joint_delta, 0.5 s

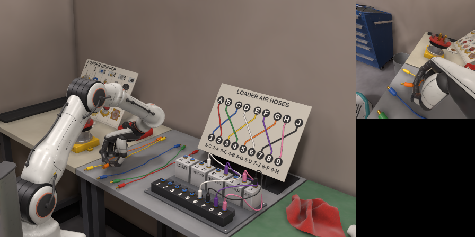R joints 17 41 82 16 89 -114, 627 -12 17, -33 18 -93, 49 87 0, 0, tips 22 57 154, 28 72 157, 9 64 89, -14 62 79, -31 59 72. Torso joints 467. Base. Camera -938 -658 890, 91 21 -36, 23 -97 2

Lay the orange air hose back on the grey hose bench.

R497499519513481497500t503512494i501488492m500500500r500500500l501500500 B500500500
